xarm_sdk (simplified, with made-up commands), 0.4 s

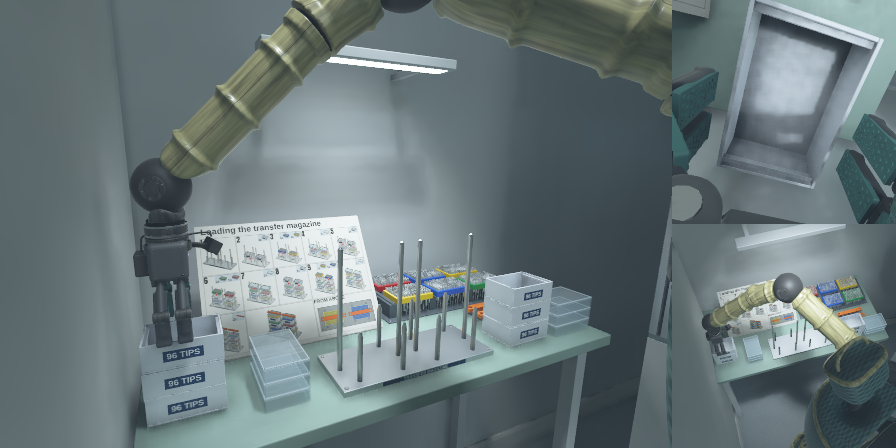R 791 141 146, 0 -1 -100, -90 44 0, 98. Base. Camera 216 389 423, 65 -74 -18, -75 -66 0
arm.set_servo_cartesian([791.1, 141.1, 146.2, -179.7, -0.6, -116.4])
arm.set_gripper_position(743)
base.move(0.0, 0.0, 0.0)

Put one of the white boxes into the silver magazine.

arm.set_servo_cartesian([791.0, 140.7, 120.9, -179.6, -0.5, -116.4])
